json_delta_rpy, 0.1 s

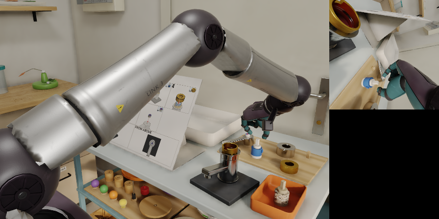R 775 -23 95, 50 3 -86, 1 100 4, 19, tips 15 23 125, 15 71 126, 6 43 74, -10 41 66, -21 39 60. Base. Camera -39 -345 462, 71 62 -32, 66 -75 -1

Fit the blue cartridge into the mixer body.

{"arm": {"position": {"x": 0.9, "y": -0.8, "z": -7.3}}}
